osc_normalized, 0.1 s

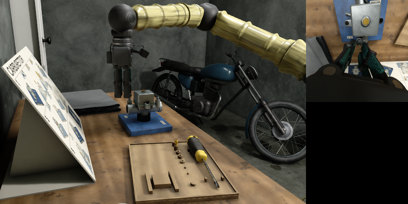R 776 -224 940, 1 1 -100, 8 100 1, 19. Camera 746 655 1164, -8 -96 -28, -100 8 1

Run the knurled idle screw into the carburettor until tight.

[-0.007, 0.024, -0.001, 0.003, -0.006, 0.306, 0.67]
